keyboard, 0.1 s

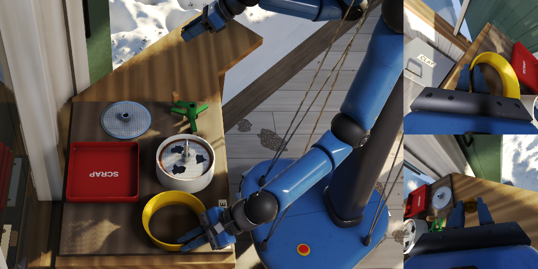R 34 1343 1515, -78 62 -11, 6 26 96, 31. L 43 1451 856, -79 60 -12, -37 -32 87, 12. Camera 1507, 4 77 64, 100 -6 0

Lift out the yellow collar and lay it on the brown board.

R> x31 L> z28
